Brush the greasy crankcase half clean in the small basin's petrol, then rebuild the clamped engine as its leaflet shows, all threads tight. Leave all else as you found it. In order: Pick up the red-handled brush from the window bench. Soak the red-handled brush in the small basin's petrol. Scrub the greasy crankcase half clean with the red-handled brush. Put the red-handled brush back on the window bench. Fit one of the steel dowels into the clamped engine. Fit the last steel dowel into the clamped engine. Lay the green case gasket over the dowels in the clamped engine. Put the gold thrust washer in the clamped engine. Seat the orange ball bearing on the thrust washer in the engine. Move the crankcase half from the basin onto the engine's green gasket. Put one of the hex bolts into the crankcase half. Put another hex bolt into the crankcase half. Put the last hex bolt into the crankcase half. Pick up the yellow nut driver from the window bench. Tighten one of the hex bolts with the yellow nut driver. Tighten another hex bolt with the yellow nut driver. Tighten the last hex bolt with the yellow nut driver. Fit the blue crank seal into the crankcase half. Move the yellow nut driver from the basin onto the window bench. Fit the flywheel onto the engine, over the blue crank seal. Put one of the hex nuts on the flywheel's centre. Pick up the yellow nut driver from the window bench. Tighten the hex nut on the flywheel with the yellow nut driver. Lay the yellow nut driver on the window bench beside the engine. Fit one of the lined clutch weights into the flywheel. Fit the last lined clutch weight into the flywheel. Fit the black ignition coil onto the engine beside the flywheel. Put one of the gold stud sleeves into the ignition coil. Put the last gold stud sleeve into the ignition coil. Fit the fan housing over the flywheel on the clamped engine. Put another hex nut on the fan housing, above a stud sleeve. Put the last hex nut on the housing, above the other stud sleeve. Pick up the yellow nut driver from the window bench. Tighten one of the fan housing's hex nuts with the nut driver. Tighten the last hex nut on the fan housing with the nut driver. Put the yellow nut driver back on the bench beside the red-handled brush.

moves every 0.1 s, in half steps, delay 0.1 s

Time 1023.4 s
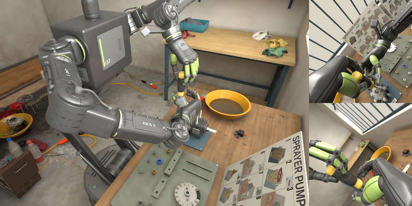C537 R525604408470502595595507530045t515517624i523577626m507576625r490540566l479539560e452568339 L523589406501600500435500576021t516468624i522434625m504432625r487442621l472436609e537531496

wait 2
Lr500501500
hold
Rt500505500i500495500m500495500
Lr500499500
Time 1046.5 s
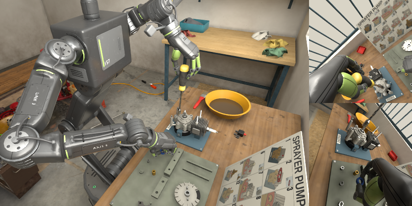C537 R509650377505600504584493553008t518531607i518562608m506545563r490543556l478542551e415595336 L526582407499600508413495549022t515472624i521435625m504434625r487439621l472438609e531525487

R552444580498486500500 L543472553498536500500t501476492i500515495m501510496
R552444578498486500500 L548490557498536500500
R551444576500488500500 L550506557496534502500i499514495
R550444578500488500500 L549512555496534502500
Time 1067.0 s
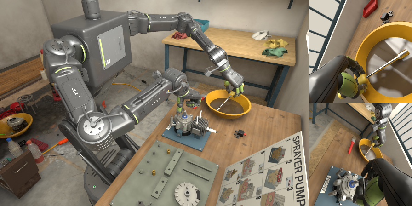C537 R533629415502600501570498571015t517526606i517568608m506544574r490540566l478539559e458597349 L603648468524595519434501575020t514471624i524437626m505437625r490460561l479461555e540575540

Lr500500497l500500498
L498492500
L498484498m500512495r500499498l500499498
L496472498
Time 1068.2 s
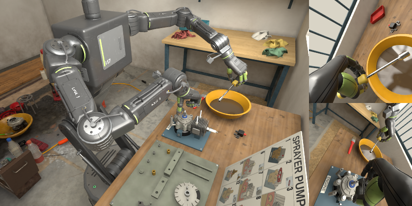C537 R533629415502600501570498571015t517526606i517568608m506544574r490540566l478539559e458597349 L603630468524595519434501575019t515471624i524437626m506437625r490458556l478458551e539569543

hold
hold
L465504492498498504500e500494504
L433512487495496506500
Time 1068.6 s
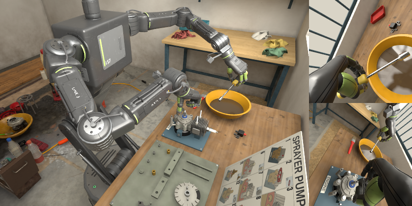C537 R533629415502600501570498571015t517526606i517568608m506544574r490540566l478539559e458597349 L603630468523595519433501575019t515471624i524437626m506437625r490457556l478458551e539569543

L411514485493496507500t505472489i497516494
L399518484491496509500
L395520483491494511500
L395520481493494511500
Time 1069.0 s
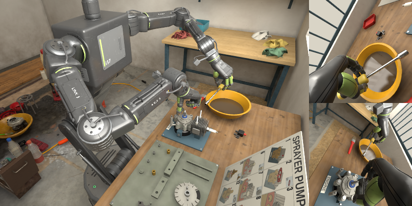C537 R533629415502600501570498571015t517526606i517568608m506544574r490540566l478539559e458597349 L582635465517597514431502572019t516471624i524437626m506437625r490457556l478458551e537570547

L395520481493496509500
L393522481491496509500e498516500
L393520481491494509500e503514492
L395520481491494511500
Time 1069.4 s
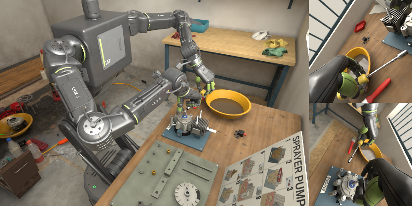C537 R533629415502600501570498571015t517526606i517568608m506544574r490540566l478539559e458597349 L559640460510599508428501569019t516471624i524437626m506437625r490457556l478458551e535574549

L397526481491496511500
L403532484491496509500
L425540486493496507500
L453542491495498506500
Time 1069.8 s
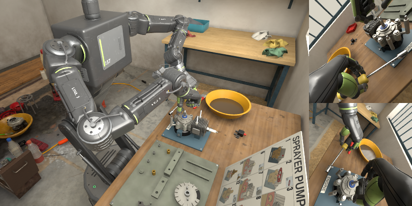C537 R533629415502600501570498571015t517526606i517568608m506544574r490540566l478539559e458597349 L538647456503600501426501567019t516471624i524437626m506437625r490457556l478458551e536580546

L476526496498498504500
L492508499
hold
hold
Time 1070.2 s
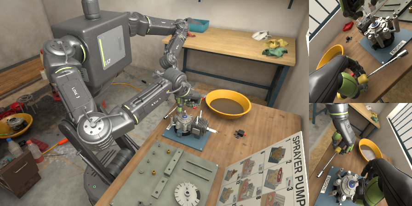C537 R533629415502600501570498571015t517526606i517568608m506544574r490540566l478539559e459597349 L533652455501600500424501566019t516471624i524437626m506437625r490457556l478458551e536585544

L498510500
L498524500
L498524500e501508494
L498516500e502502496
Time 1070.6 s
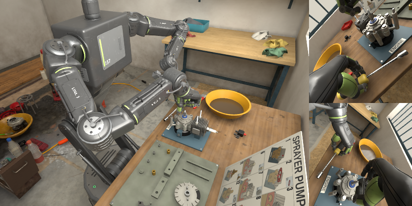C537 R533629415502600501570498571015t517526606i517568608m506544574r490540566l478539559e458597349 L533656455500600500425500566019t516471624i524437626m506437625r490457556l478458551e536587543

L498506500
hold
hold
L498498500
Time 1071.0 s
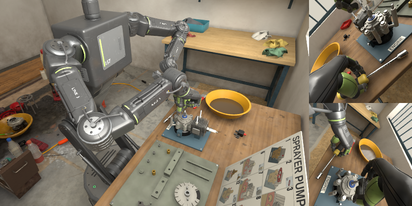C537 R533629415502600501570498571015t517526606i517568608m506544574r490540566l478539559e458597349 L533657455501600500425501566019t516471624i524437626m506437625r490457556l478458551e536587543

L498500500
L498500500
Lt503472489i497517494m500511496
hold
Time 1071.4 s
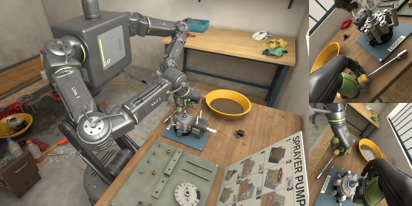C537 R533629415502600501570498571015t517526606i517568608m506544574r490540566l478539559e458597349 L533658455501600500425501566019t516471624i524437626m506437625r490457556l478458551e536588543

hold
L498500500
hold
L498500500
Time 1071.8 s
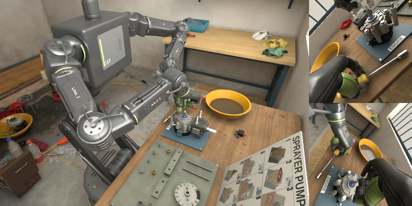C537 R533629415502600501570498571015t517526606i517568608m506544574r490540566l478539559e458597349 L534658455501600500425501566019t516471624i524437626m507437625r490457556l478458551e536588543

hold
hold
hold
hold
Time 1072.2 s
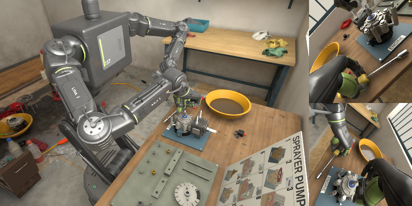C537 R533629415502600501570498571015t517526606i517568608m506544574r490540566l478539559e458597349 L534658455501600500425501566019t516471624i524437626m507437625r490457556l478458551e536588543

L498500500
hold
hold
Lt502478493i498513496m499508497
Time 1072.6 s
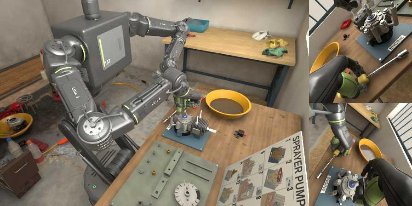C537 R533629415502600501570498571015t517526606i517568608m506544574r490540566l478539559e458597349 L534658455501600500425501566019t516471624i524437626m507437625r490457556l478458551e536588543

Lt500493498i499505499m500503499
Lt500501500i500499500m500499500
Lt500503500i500497500m500497500
Lt500504500i500495500m500495500
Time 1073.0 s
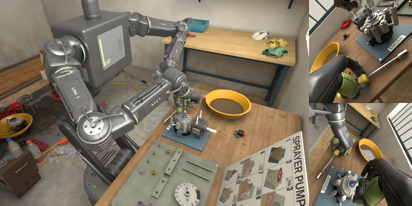C537 R533629415502600501570498571015t517526606i517568608m506544574r490540566l478539559e458597349 L534658455501600500425501566023t515473624i524435626m507436625r490457556l478458551e536588543

Lt500513500i500486499m500485500r500500503l501502502
Lt500510500i500489499m500488500r500501504l500501503
Lt500506500m500493500r500502507l500502506
Li500499500m500499500r500501504
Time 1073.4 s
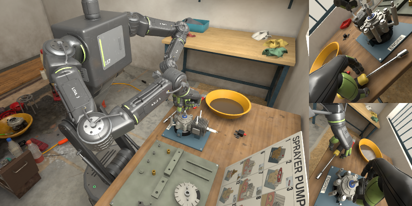C537 R533629415502600501570498571015t517526606i517568608m506544574r490540566l478539559e459597349 L534659455500600500425501566046t515484624i524423625m507423625r490458559l478460554e536588543

Lr500500503l500500502
Lt500499500r500500502l501500502
Lr500500502
L498492500r500500502
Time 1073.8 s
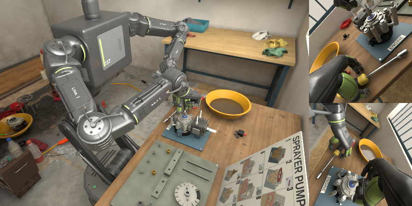C537 R533629415502600501570498571015t517526606i517568608m506544574r490540566l478539559e458597349 L534659455500600500425501566047t515484624i524423625m507422625r490459564l479461558e536588543

L498470500l500500501
L498446500r500501501
L498436500
L496442500
